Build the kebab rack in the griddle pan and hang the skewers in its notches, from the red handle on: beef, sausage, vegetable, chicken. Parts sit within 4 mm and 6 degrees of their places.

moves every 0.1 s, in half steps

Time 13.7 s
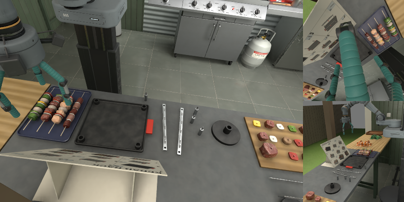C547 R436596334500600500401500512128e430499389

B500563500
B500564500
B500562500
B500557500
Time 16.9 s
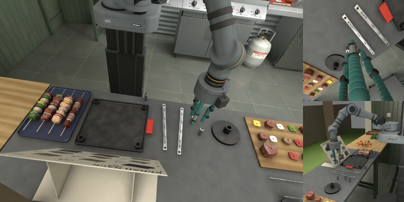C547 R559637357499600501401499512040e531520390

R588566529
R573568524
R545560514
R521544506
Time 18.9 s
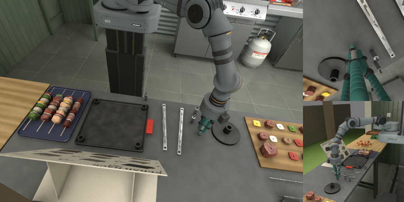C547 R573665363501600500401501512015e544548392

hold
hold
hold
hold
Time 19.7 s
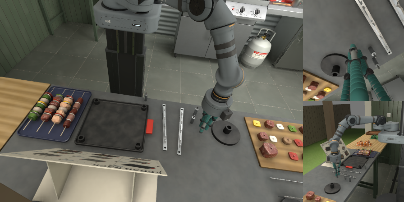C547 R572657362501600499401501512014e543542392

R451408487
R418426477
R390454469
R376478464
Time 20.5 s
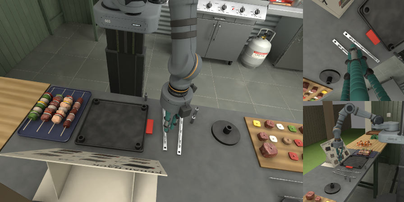C547 R526643349501600500401501512014e514519380

R377510466
R387526466
R404540471
R439544481
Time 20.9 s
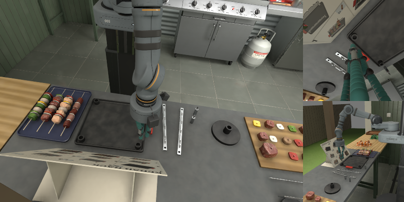C547 R503649343501600501401501512014e497523371

R472540492
R493524498
R498508501
hold
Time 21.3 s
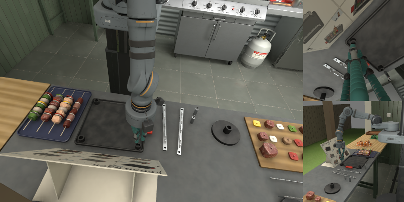C547 R501654342501600500401501512014e494527369

hold
R498512501501500502500
R496524501
R497524499
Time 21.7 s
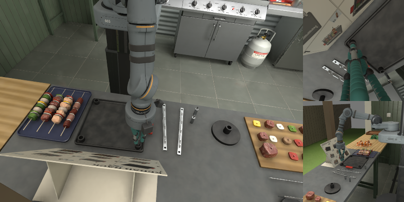C547 R500657342500600500401500512014e495529368

R497518499
R500518500
R501520502
R500524500
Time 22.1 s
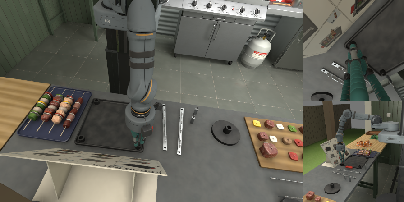C547 R501661342500600500401500512014e495533367

R500522500
R500512500
hold
R498502501
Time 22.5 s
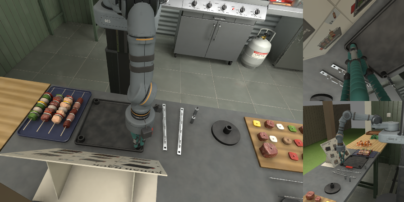C547 R501663342500600500401500512014e495536367

hold
R498502501500500500510
hold
hold
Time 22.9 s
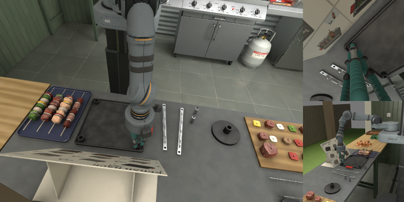C547 R500663342500600500401500512021e495536366

hold
R502496499500500500515
R502474499
R503448501
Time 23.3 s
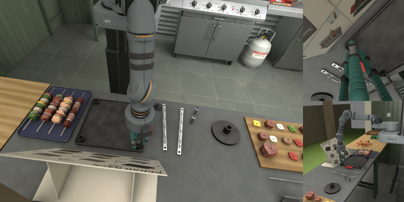C547 R500660342500600500401500512039e495534367

R518422511
R539412523
R573432541
R599462555
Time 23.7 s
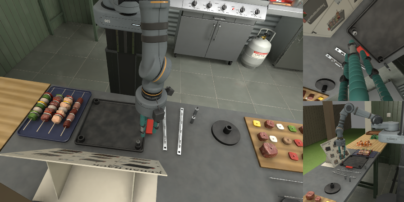C547 R512644348500600499401500512040e500519374

R614484563
R617494564
R614498563
R614500563
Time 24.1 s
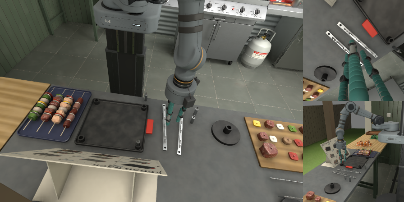C547 R537643362500600500401500512039e520516384

R614504563
R611508562
R604520558
R593532551
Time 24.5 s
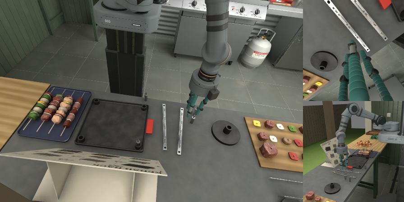C547 R560646375499600500401499512040e537520395

R562540534
R529540516
R507526502
hold
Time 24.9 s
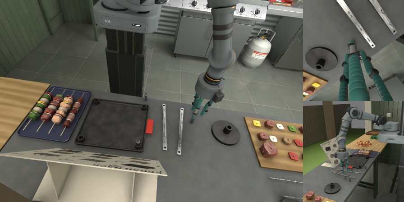C547 R566653378499600500401499512040e545527398

hold
hold
R499526504500500500494
R496550508
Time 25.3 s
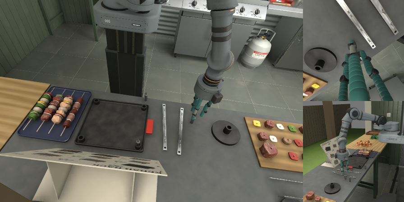C547 R566656379500600500401500512038e545529398

R498558507
R501550502499500498500
R500530500
R500510500
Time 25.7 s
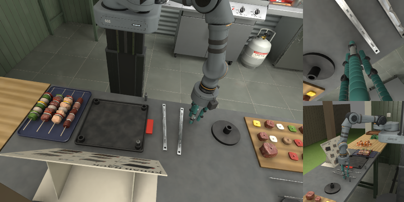C547 R566665379500600500401500512033e547537396

hold
R498500501500500500473
hold
R500500500
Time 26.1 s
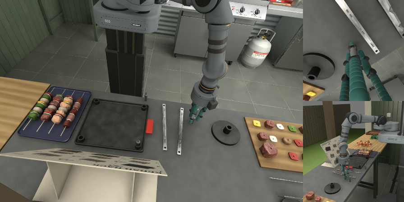C547 R566665379500600500401500512024e547537396

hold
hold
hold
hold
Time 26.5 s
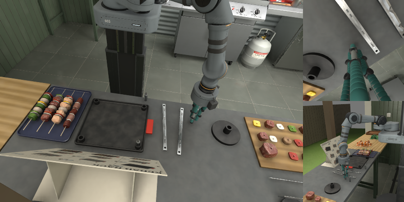C547 R566665379500600500401500512014e547537396

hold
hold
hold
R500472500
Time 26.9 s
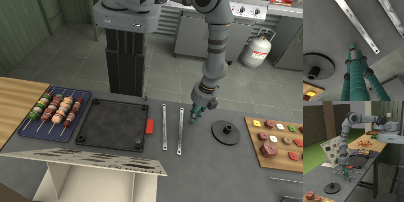C547 R566664379500600500401500512014e547537396

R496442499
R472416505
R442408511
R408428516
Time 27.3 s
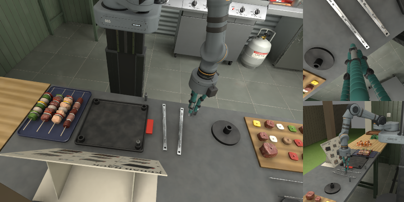C547 R558647381501600499401502512016e541521398

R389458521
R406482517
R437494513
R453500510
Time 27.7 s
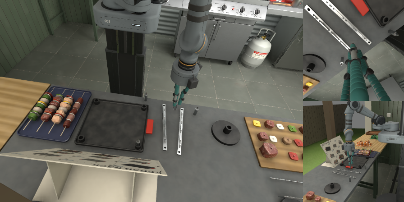C547 R540643384501600500401501512015e531512396

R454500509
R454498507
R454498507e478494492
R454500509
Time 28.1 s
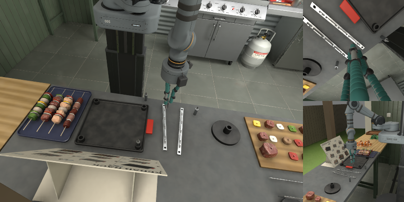C547 R530643386500600500401500512015e525510393

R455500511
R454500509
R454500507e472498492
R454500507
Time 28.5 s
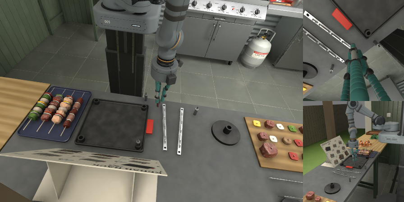C547 R520643387501600500401501512014e519510390

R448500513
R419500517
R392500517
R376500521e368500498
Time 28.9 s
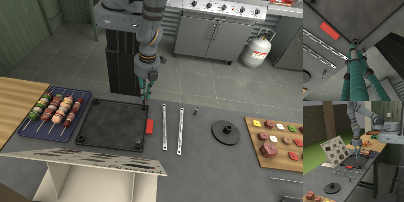C547 R501643391501600500401501512014e505510384

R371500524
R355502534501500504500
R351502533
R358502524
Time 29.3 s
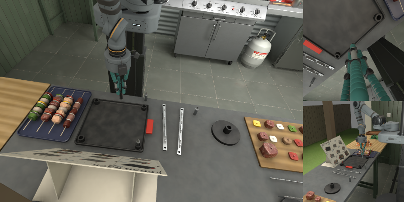C547 R472643397501600499401501512014e472511388

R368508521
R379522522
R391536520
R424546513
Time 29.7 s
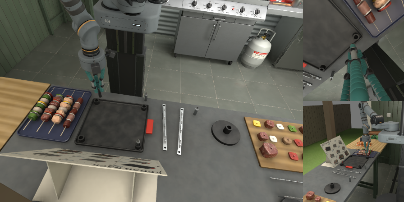C547 R447649402501600500401501513014e441516393

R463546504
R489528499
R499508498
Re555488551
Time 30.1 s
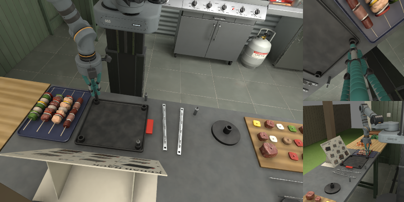C547 R445654402500600501401500512015e435522393

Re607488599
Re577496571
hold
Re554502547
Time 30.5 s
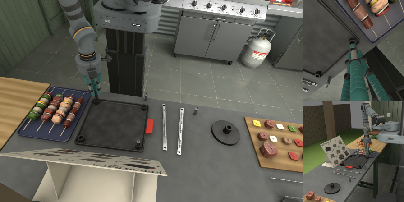C547 R445654402500600500401500512014e442521399

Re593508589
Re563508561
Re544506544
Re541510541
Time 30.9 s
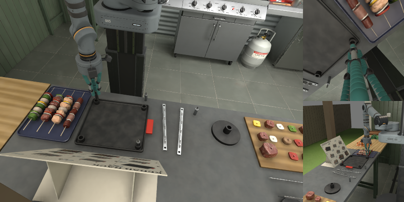C547 R445654402500600500401500513014e448521405

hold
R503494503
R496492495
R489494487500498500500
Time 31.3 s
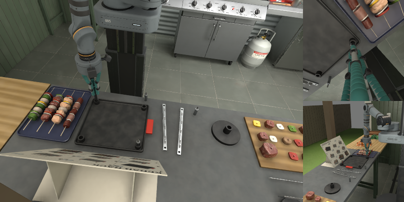C547 R444653401500600500401500512007e454522410

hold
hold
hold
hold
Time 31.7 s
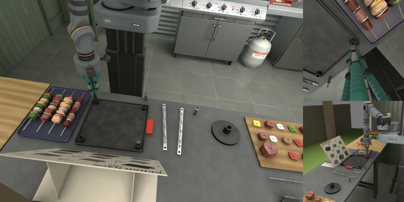C547 R444653400500600500401500511007e454521410

R499508498
R500516500
R501520502
R500522500500500500500
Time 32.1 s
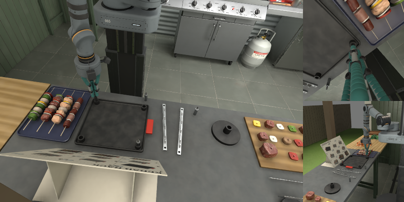C547 R444656401500600500401500511006e453524409

R500524500
R500524500
R500514500
hold
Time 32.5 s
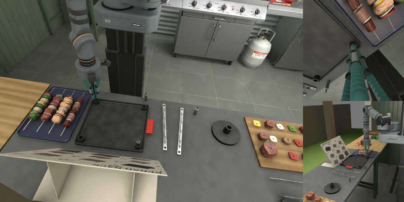C547 R444659401500600500401500512006e452527408

hold
R500506500500500500518
hold
hold
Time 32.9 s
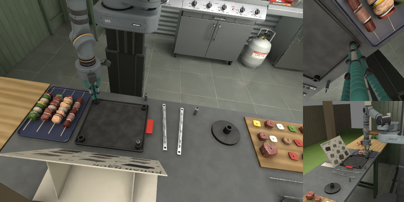C547 R444659401500600500401500512014e452527408

hold
hold
hold
R499506498500500500497
hold
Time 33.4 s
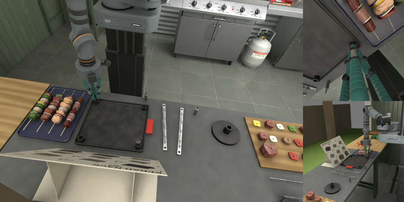C547 R444659401500600500401500512021e452527408

R500506500500500500496
hold
hold
hold
hold
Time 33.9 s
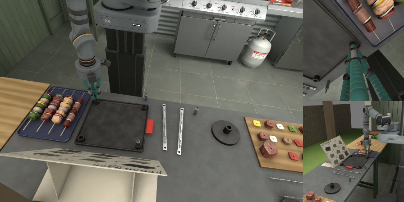C547 R444659401500600500401500512018e452527408

hold
hold
hold
hold
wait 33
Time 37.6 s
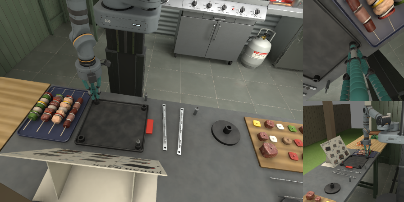C547 R444659401500600500401500512018e452527408

R500490500500500500519
R500466500
R516440503e537448528
R545424508e563434536
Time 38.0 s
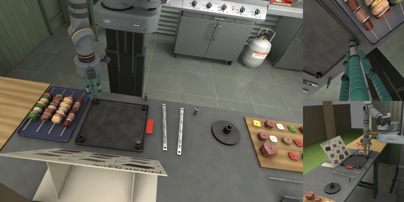C547 R445653401500600500401500512034e455521411

R579434516e571438523
R610462520e582456511
R625486521
R626496523
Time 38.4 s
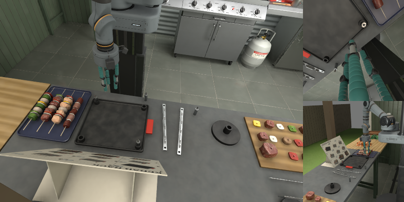C547 R466643404500600500401500512040e473511415

R622500524
R626504523
R627510521
R620522519
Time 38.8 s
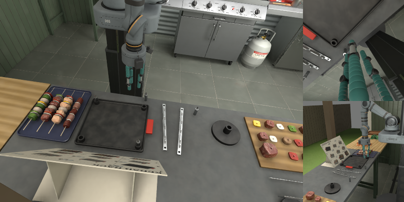C547 R494644409499600500401499512040e495511417

R598534516
R560540509
R526536502
R508520497
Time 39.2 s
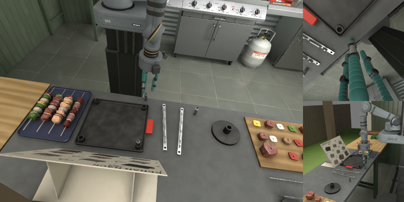C547 R508652412499600501401499512040e508519418

R501504497
hold
hold
hold
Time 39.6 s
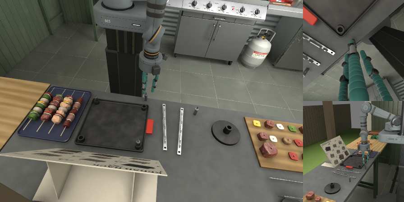C547 R508652412499600500401499512040e508520418

R500500500500500500494
hold
hold
hold
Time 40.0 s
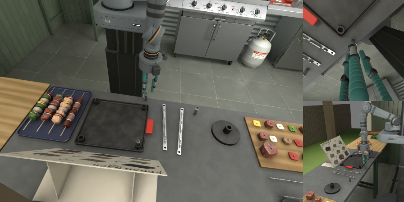C547 R508652412499600500401499512034e508520418

hold
R500500500
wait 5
R500496500
R503482495
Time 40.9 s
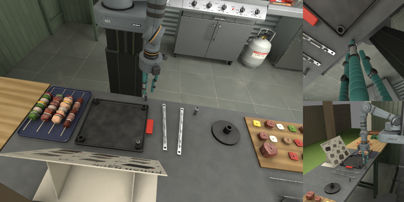C547 R508652412499600500401499512034e508519418

R500500500
hold
hold
hold
